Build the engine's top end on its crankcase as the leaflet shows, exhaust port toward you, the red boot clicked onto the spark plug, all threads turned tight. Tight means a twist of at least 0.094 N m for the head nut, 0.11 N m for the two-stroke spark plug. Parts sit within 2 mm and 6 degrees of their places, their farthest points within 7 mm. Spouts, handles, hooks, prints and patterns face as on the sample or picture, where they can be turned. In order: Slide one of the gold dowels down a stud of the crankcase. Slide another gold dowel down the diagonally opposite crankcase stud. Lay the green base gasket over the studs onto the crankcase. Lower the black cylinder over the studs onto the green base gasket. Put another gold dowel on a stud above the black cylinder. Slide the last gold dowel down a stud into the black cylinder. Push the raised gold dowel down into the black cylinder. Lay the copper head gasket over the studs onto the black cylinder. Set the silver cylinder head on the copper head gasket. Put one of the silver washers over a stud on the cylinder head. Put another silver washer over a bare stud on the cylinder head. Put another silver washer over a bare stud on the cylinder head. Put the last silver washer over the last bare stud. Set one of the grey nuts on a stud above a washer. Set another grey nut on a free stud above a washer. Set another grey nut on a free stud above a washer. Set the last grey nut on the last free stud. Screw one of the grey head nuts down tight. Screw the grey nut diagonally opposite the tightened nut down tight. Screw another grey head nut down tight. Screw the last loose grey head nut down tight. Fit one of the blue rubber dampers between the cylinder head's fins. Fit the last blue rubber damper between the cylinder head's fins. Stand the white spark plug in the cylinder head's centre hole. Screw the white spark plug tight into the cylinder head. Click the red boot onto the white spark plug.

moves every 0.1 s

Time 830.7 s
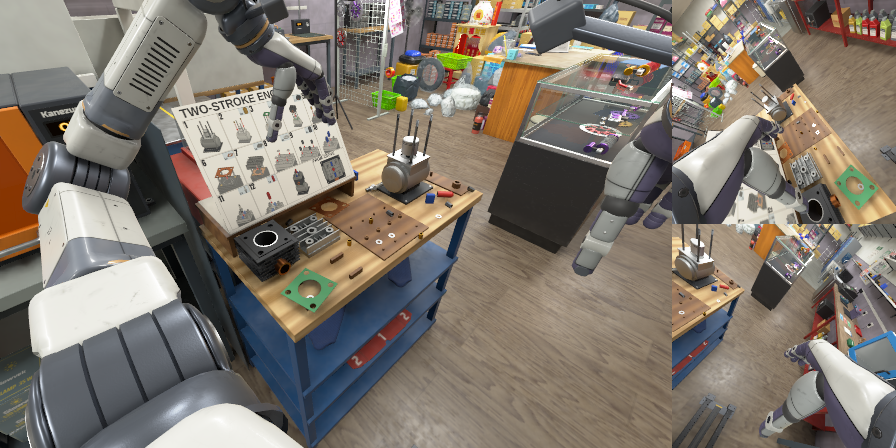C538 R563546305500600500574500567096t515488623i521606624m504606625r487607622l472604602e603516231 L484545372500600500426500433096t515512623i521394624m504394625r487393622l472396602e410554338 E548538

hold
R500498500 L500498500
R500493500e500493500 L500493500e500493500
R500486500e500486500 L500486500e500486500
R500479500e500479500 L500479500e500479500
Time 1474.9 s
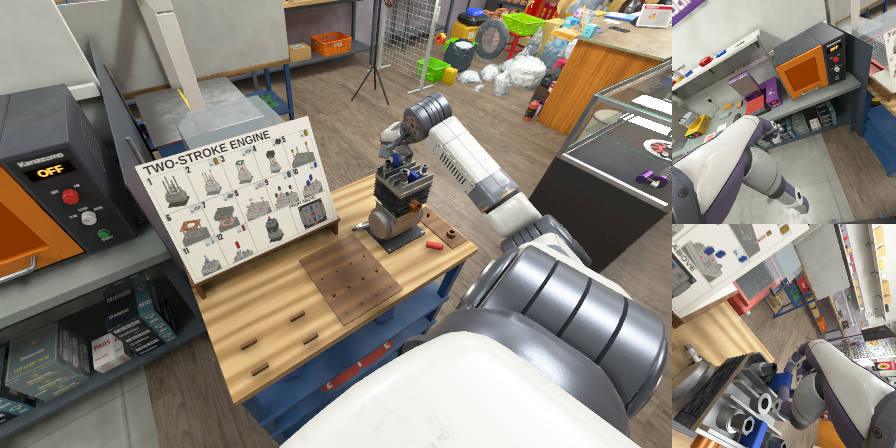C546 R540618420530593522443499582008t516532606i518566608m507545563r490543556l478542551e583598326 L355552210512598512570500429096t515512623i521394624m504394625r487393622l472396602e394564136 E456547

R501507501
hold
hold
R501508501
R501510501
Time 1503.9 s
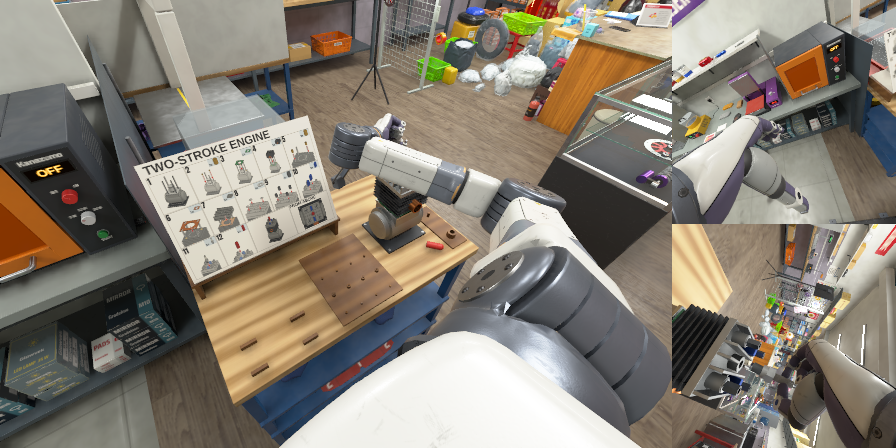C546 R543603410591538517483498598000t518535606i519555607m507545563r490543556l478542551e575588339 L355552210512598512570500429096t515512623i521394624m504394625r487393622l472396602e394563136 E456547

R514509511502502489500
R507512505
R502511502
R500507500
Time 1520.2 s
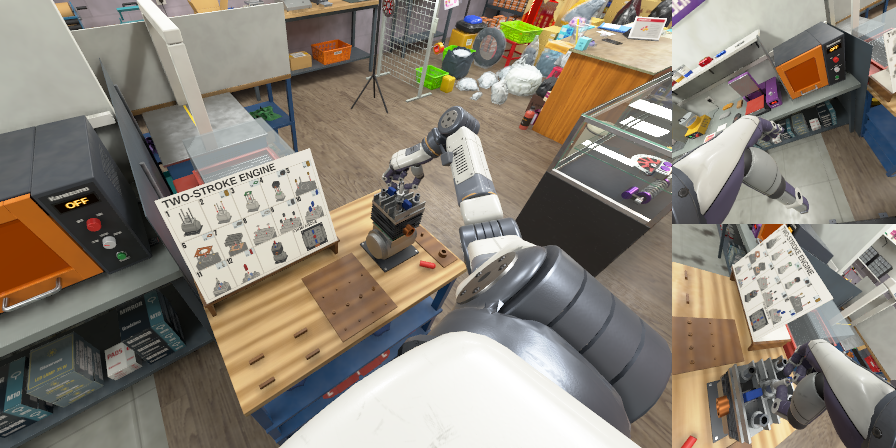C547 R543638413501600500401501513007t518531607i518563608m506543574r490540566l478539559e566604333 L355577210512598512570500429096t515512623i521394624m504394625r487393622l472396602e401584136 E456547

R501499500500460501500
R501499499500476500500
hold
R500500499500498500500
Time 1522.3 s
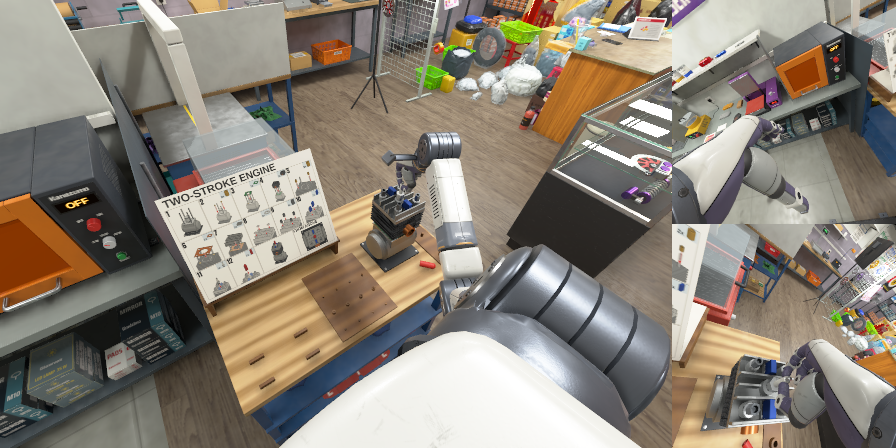C546 R544638412500600500495500600000t517537606i519557608m507543566r490540559l479540554e556624315 L355577210512598512571500429096t515512623i521394624m504394625r487393622l472396602e401585136 E456547

R499500499500559499500
R499500499499559499500
R499500499499560500500m500501498r500501499l500501498
R499500499499560500500
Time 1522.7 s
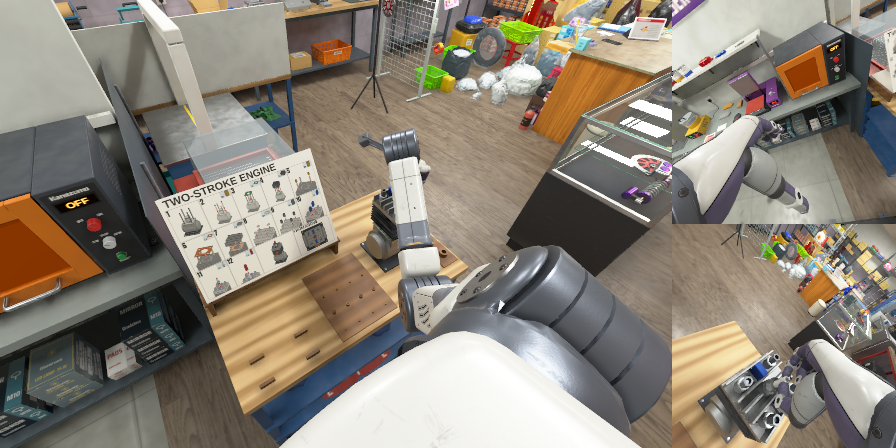C546 R545638412499600500566500575000t517537606i519557608m507544564r490541558l478541552e538624318 L355577210512598512570500429096t515512623i521394624m504394625r487393622l472396602e401584136 E456547

R499500499499560499500
R499500500499559499500m500501500r499501499
R499500500499558500500e462461536
R500500500500550500500e461458533
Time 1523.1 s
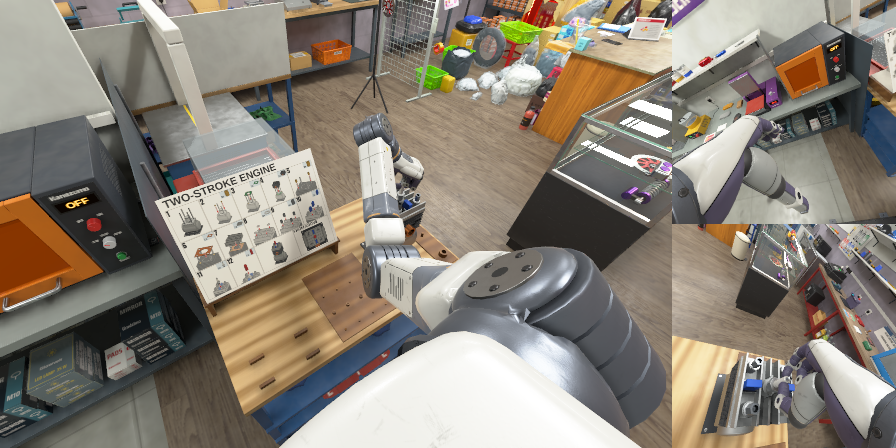C546 R544638412500600500600500507000t517537606i519557608m507545563r490542556l478542551e522614330 L355577210512598512570500429096t515512623i521394624m504394625r487393622l472396602e401585136 E456547

R499500500500540500500r500502499e466460527
R499500499500523500500
hold
hold
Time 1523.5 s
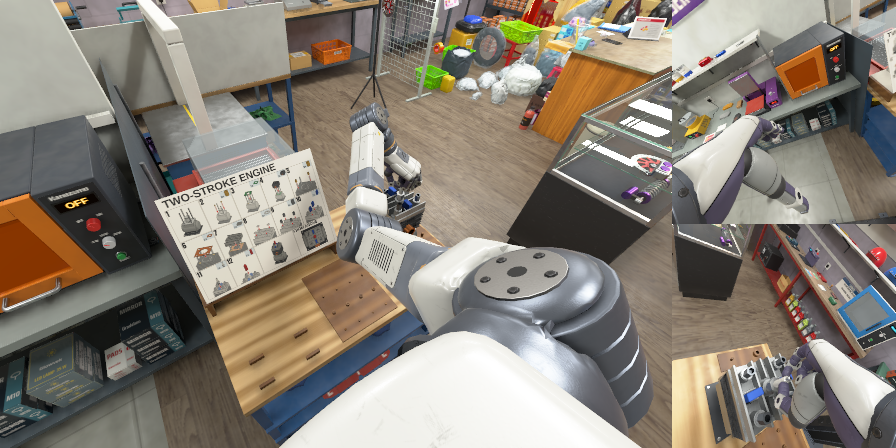C547 R544638412501600500596499471000t517537606i519558608m507545563r490543556l478542551e513603337 L355577209512598512570500429096t515512623i521394624m504394625r487393622l472396602e401585136 E456547

R500500499500500501500
hold
hold
Rt503517489i503482488e496499499
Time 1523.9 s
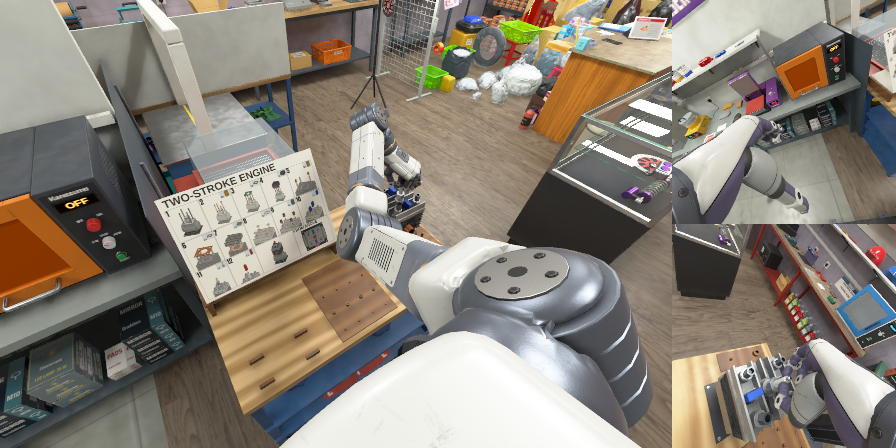C547 R544638411501600500595499470000t517537606i519558608m507545563r490543556l478542551e513603337 L355577209512598512570500429096t515512623i521394624m504394625r487393622l472396602e401585136 E456547

R500500500500496501500t499500500i500499500
R500500500500485501500t500498500i500502500e490509489
R501500500500472500500t500496500i499504500
R501500500500458500500t500494499i499506499m500499503r500499502l500499501e502534469
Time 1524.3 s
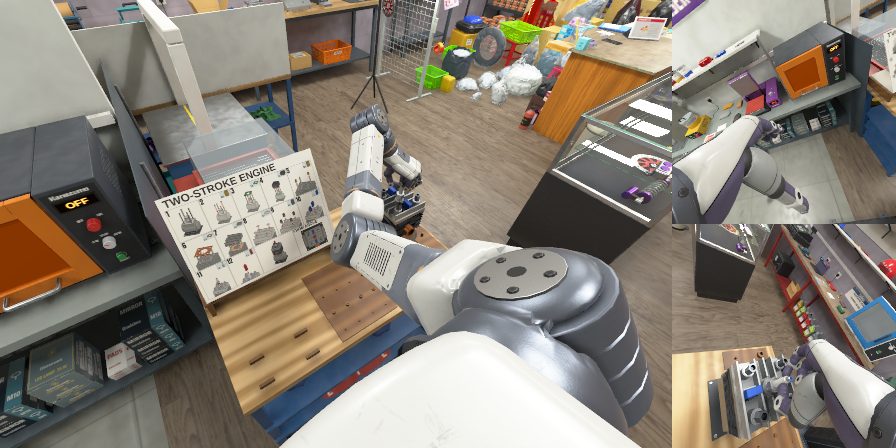C547 R544638412500600499599500487003t517534607i519560608m507545563r490543556l478542551e510606334 L355577210512598512570500429096t515512623i521394624m504394625r487393622l472396602e401584136 E456547

R501500500500448500500t501495500m500499507r500496504l501498505
R502500501500442500500t501498500i500502500m500498507r500499505l500499504
R502500501500440500500i500499500m500500506r500499503l501498504e526533468
R502499501501440500500t500501500i500499500m500500504r500501504l500499504
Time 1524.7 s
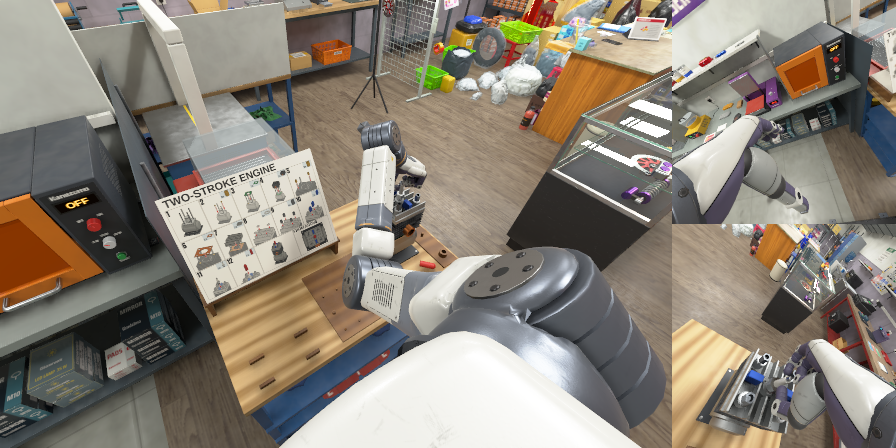C546 R544638412500600499584501555008t518531606i518563608m507543571r490541561l478540555e516619321 L355577210512598512570500429096t515512623i521394624m504394625r487393622l472396602e401585136 E456547

R501500501501441500500m500500503l501499504
R500500502500441501500r500500503
R500500502500441501500r500500502
R501499502500441501500m500500501l500500501
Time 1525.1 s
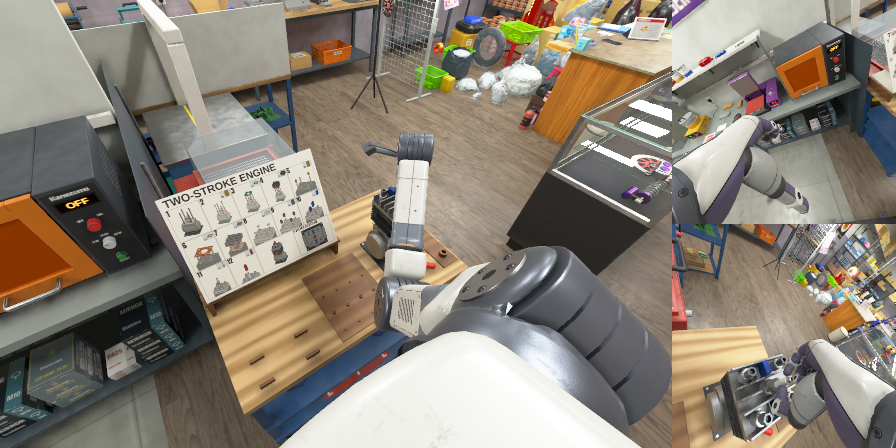C546 R544638412501600499521501598007t518531606i518563608m507543573r490541564l479539559e531625316 L355577210512598512570500429096t515512623i521394624m504394625r487393622l472396602e401585136 E456547

R501500501500441501500r500499501
R500500501500440501500r500499501
R499500502500440501500r500499501
R499500501499441501500
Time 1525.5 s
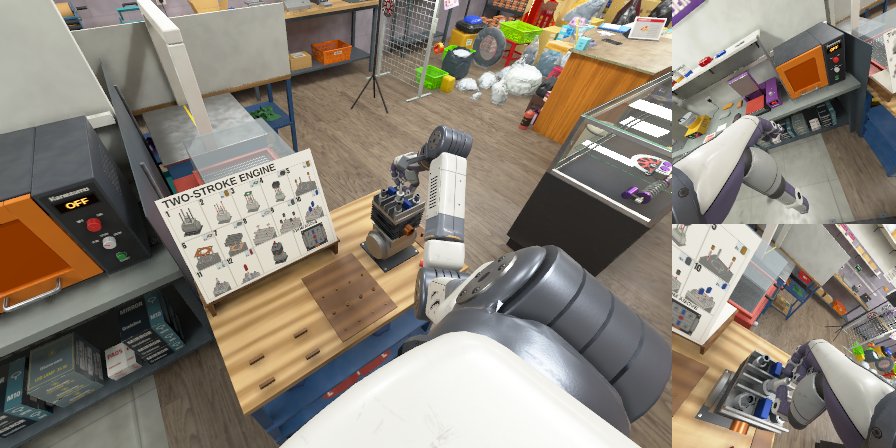C546 R544638413501600500454501589007t518531606i518563608m507543574r490540566l479539560e549621321 L355577210512598512570500429096t515512623i521394624m504394625r487393622l472396602e401585136 E456547

R499500501499441501500e529465533
R499500501499441502500
R499499500499442502500
R500499499499449501500
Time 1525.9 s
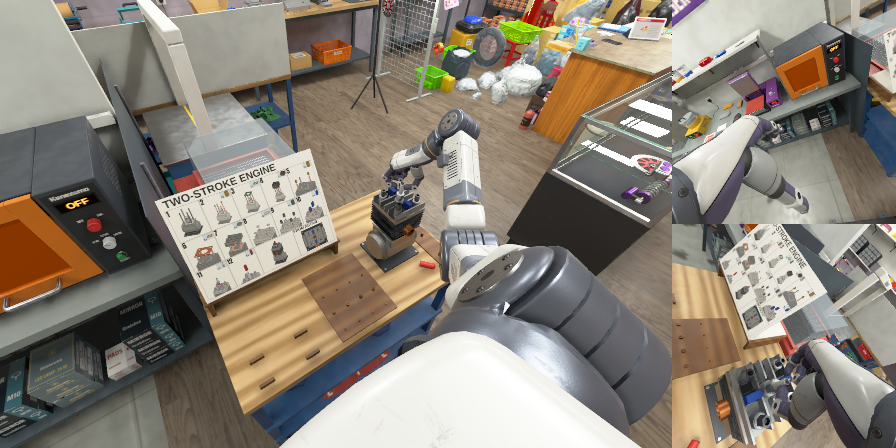C546 R543638413501600500402501522007t518531606i518563608m507543574r490540566l479539560e558607334 L355577210512598512570500429096t515512623i521394624m504394625r487393622l472396602e401585136 E456547

R501499499500460501500
R501499499500476501500
R500499500
hold
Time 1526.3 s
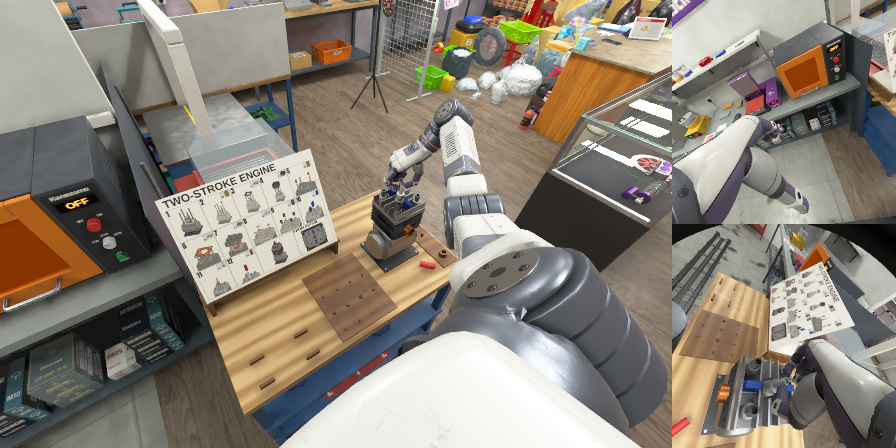C547 R543638413500600500401500484007t518531606i518563608m507543574r490540566l479539560e559596342 L355577210512598512570500429096t515512623i521394624m504394625r487393622l472396602e401585136 E456547

hold
hold
R500501500500501499500t500505500i500495500
hold
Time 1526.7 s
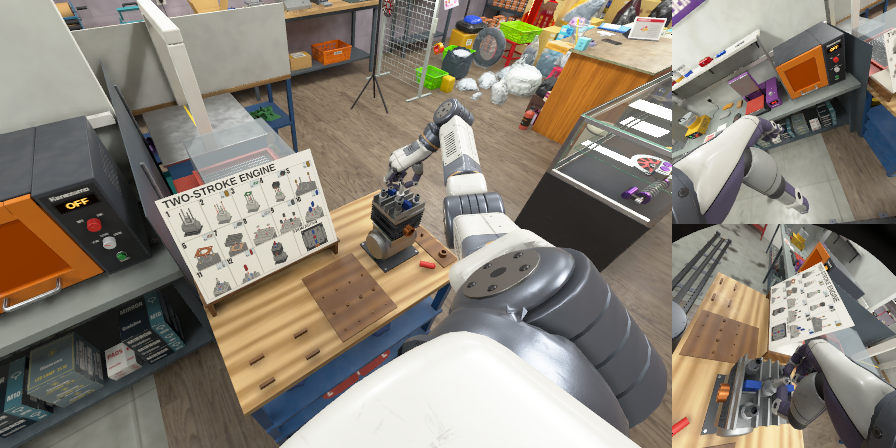C547 R543638413500600500401500485005t518532606i518562608m507543574r490540566l479539560e558596342 L355577210512598512570500429096t515512623i521394624m504394625r487393622l472396602e401585136 E456547

R500500500500502500500i501495500
R500500500500504500500t500498500i501495500
R500500500500514500500i501495500
R500500500500527500500t501505497i501495497
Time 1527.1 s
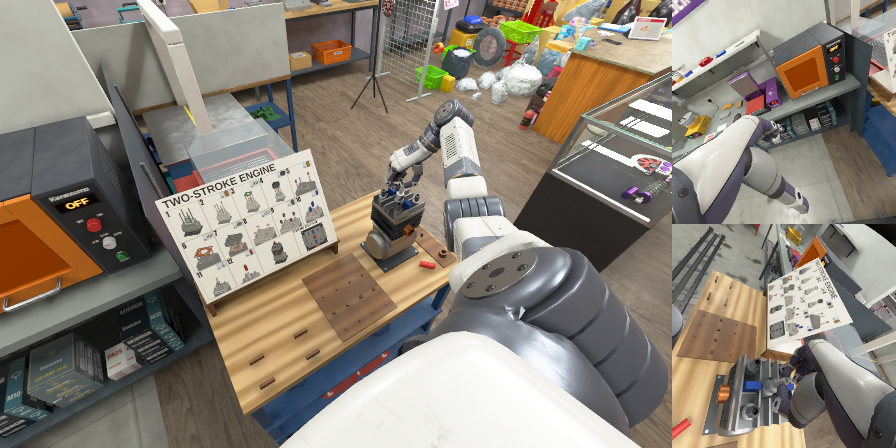C547 R543638413500600500400500492002t517532607i519556608m507543574r490540566l479539560e559598340 L355577210512598512570500429096t515512623i521394624m504394625r487393622l472396602e401585136 E456547

R501500500500542500500t502519489i503485489m500500497r500500498l500501498e497540470
R502500500500552500500t504529479i505477479r500500497l501500497
R502500500500558500500t505530476i506475476m500500497r500500497l501501497
R501500499500559499500t506532475i507473475m500500497r500500497l501501497e477538465
